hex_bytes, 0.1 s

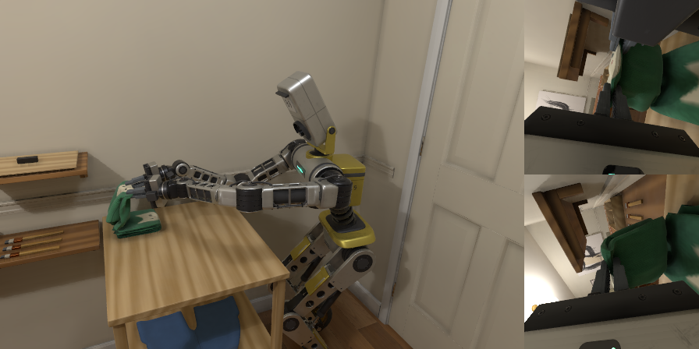R -498 537 1237, -87 18 -47, 16 98 8, 8. L -466 540 1164, -98 16 7, 17 98 8, 6. Base. Camera 1488, 1 36 93, 100 -2 0

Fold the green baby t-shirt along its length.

7F482F7E77EA7E17FDECF8048397EC7EE7CB7EFF68800800800
